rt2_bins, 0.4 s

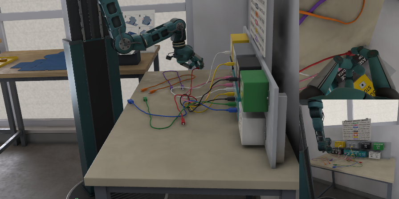R 150 430 70, 2 69 -73, 2 73 69, 21, tips 0 29 105, 12 7 150, -11 6 150. Base. Camera 1610 -647 554, -83 45 -33, 50 86 -7

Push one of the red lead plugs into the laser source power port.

0 130 170 119 121 128 97 245 128 128 128 128 128 128 128 128 128 128 128 128
